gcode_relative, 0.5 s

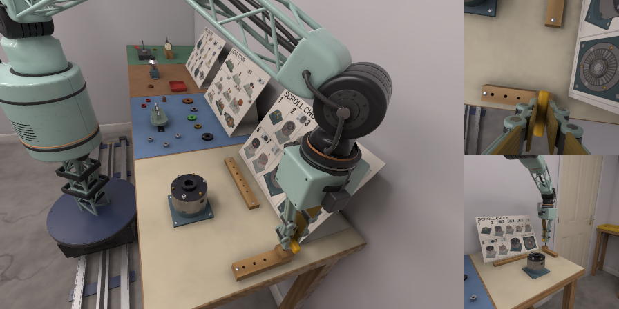R -318 -1011 964, 0 0 -100, 59 -81 0, 14. Base. Camera -640 -920 1419, 77 15 -62, 27 -96 9

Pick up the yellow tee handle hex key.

G91 G1 X0.3 Y-0.1 Z22.6 A0.0 B-0.1 C0.5 S10.8
